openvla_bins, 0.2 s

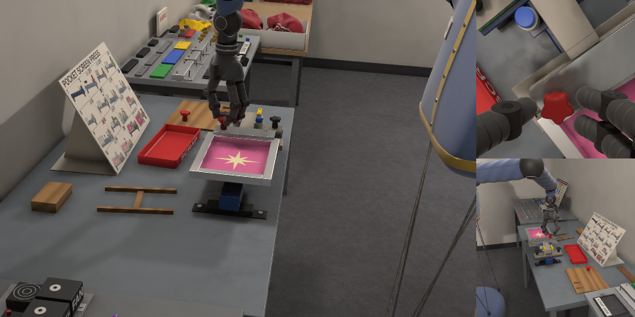R -39 -122 1763, -5 91 42, 69 33 -64, 37, tips 0 -30 176, 15 29 178, -15 29 178. Base. Camera 801, 5 -91 -42

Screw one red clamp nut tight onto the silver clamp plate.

128 128 128 132 61 98 62 128 128 128 128 128 128 128 128 128 128 128 128
